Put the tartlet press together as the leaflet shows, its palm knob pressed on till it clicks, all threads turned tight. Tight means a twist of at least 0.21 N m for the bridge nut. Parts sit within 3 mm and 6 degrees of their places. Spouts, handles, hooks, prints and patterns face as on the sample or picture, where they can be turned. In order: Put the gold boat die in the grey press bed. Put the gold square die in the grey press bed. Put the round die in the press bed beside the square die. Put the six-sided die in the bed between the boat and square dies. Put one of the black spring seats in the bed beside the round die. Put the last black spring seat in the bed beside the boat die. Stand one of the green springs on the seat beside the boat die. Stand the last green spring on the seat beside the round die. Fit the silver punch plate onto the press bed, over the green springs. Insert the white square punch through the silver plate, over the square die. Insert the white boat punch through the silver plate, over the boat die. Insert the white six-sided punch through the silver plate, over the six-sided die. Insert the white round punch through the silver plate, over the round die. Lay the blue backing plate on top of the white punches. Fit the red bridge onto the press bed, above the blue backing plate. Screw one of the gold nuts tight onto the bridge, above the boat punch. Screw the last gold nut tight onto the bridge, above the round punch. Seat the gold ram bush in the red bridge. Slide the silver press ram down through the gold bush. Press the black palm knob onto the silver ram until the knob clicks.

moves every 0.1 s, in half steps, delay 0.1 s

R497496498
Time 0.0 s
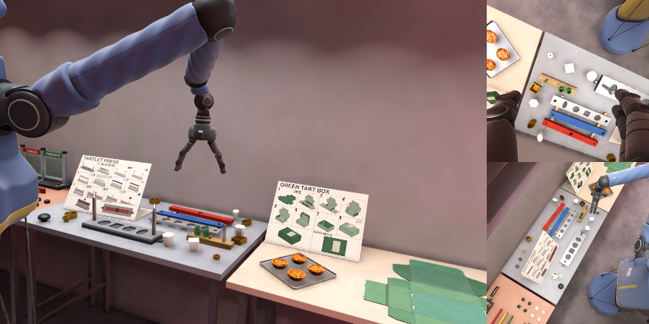C510 R462568595500600500400500504153t500408677i515590678m485590678e475445492

R497494498
R498486499e503494499
R499474497e504480500
R498462496e504468500
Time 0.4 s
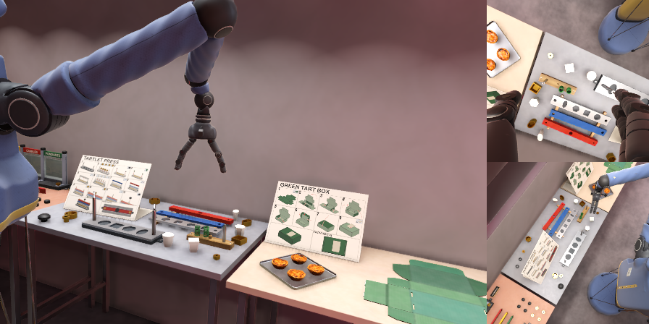C510 R463567595500600500400500504153t500408677i515590678m485590678e475444492

R497452498e502464501
R497446498e498460499
R497450498e501462498
R497456498e504466500
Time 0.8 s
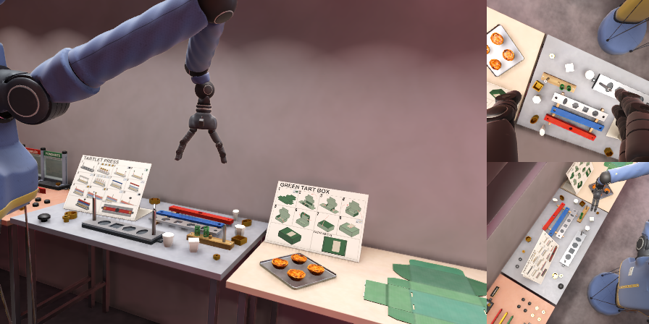C510 R463556595500600500400500504153t500408677i515590678m485590678e474435492

R497458498e503466502
R498458499e503466502
R497458498e504466500
R497458498e504466500
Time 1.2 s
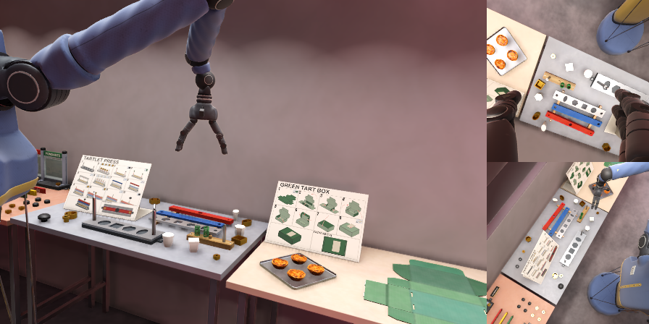C510 R463549595500600500400500504153t500408677i515590678m485590678e474426492

R497456498e502464501
R497458498e503466502
R497456498e504466500
R498456496e504466500
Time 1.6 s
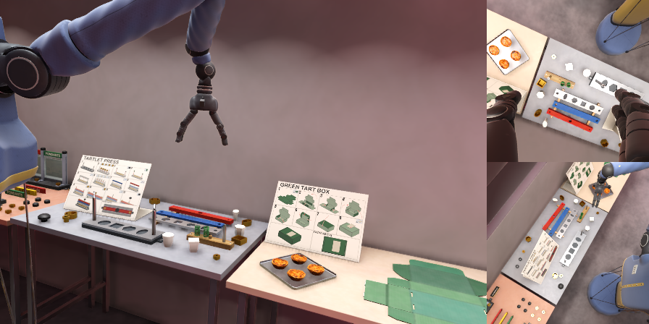C510 R462540595500600500400500504153t500408677i515590678m485590678e474417492

R498456496e504464500
R497456498e503462502
R497454498e503462502
R497456498e503464502
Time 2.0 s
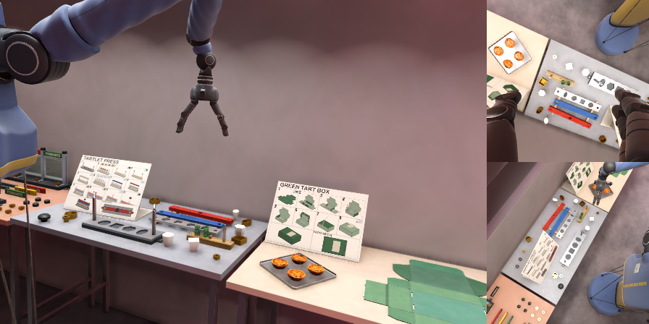C510 R462530595500600500400500504153t500408677i515590678m485590678e474408492

R497464498e505468503
R497474498e507476504
hold
hold
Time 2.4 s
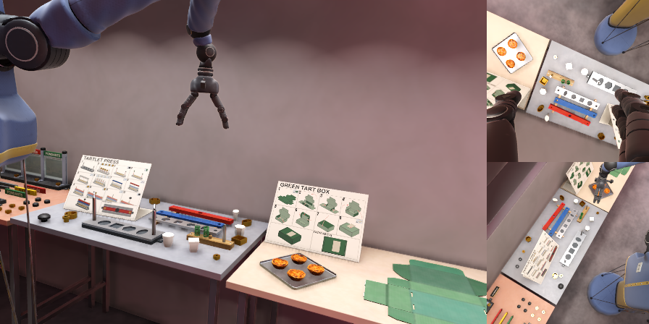C510 R462523595500600500400500504153t500408677i515590678m485590678e475400492

hold
hold
hold
hold
B503503498
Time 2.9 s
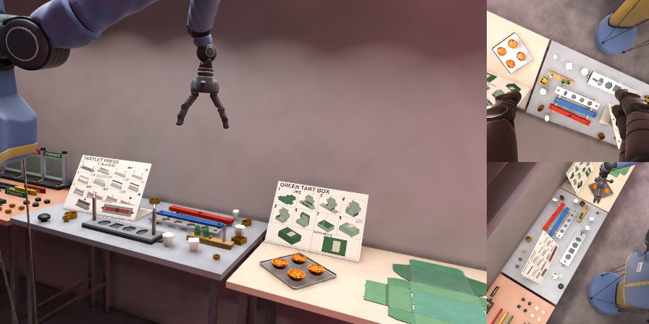C510 R462523595500600500400500504153t500408677i515590678m485590678e475400492

B511510493
B522519487
B531526481
B538532477
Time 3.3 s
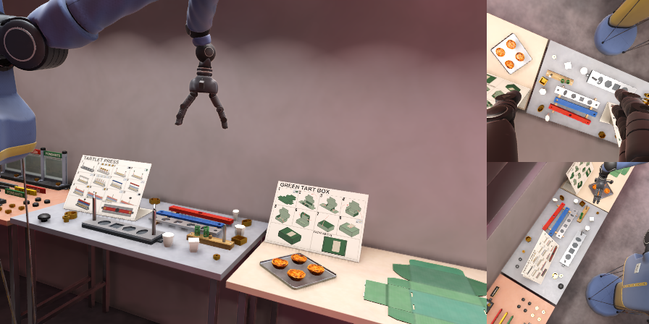C510 R461523595500600501400500506153t500408677i515590678m485590678e471400494

B544537474
R499498502 B547539472
B546539472
B544537474
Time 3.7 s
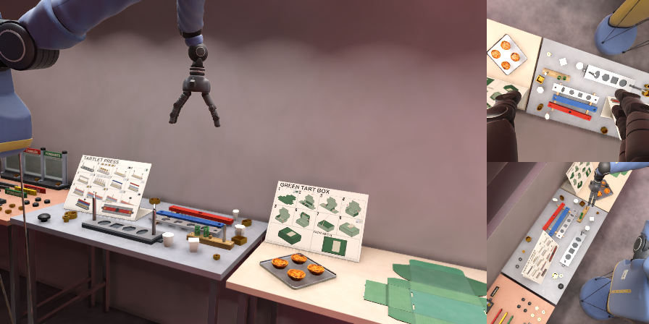C510 R453523604500600500401500515153t500408677i515590678m485590678e457400499

B539533477
B532527481
B523520486
B513511492
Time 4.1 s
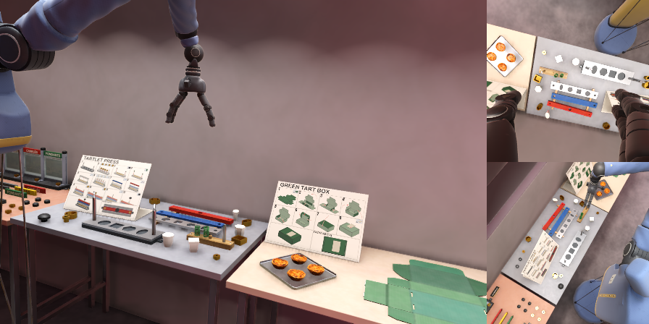C510 R448523610500600500402500521153t500408677i515590678m485590678e444400505

hold
hold
hold
hold
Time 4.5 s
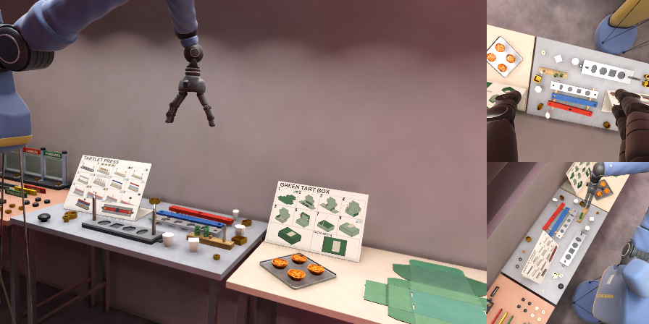C510 R448523609500600501402500522153t500408677i515590678m485590678e441400505

hold
hold
hold
hold
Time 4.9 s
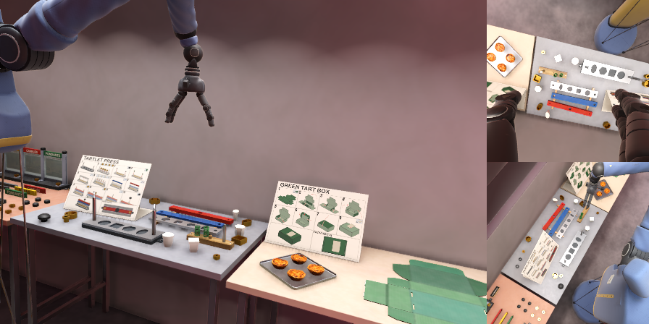C510 R448523610500600500402500522153t500408677i515590678m485590678e441400507

hold
hold
hold
R496498500
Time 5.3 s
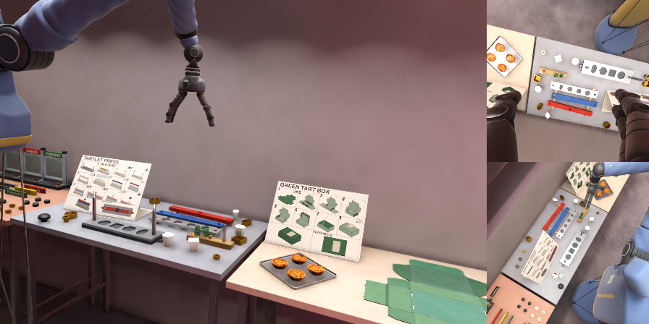C510 R448523610500600500402500522153t500408677i515590678m485590678e441400506

R498500499500502500500
R500500496
R501500494502502501500
R501502494502504501500
